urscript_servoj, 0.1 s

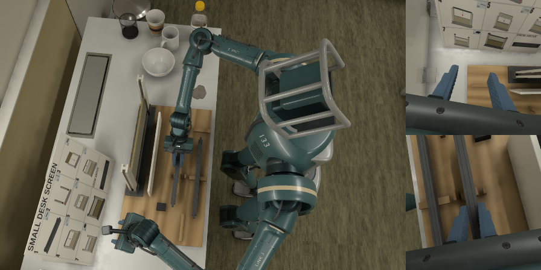R joints 88 25 -118 104 -92 33 -13, 398 23 68, 0 51 -86, 100 -1 0, 17. L joints 71 66 -62 102 73 -73 -157, 549 339 253, 52 -10 -85, -19 -98 1, 50. Torso joints 379. Base. Camera 317 510 1443, -1 -41 -91, -100 -8 4
servoj([1.5431, 0.4313, -2.0544, 1.8126, -1.5989, 0.5745, -0.2236]) # right
rq_move(216) # right
servoj([1.2467, 1.1573, -1.0813, 1.7837, 1.2744, -1.2701, -2.7359]) # left
rq_move(140) # left
set_torso([0.379])
set_base([0.000, 0.000, 0.0000])

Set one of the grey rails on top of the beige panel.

servoj([1.6262, 0.4940, -1.9721, 1.8392, -1.4468, 0.6827, -0.3239]) # right
rq_move(255) # right
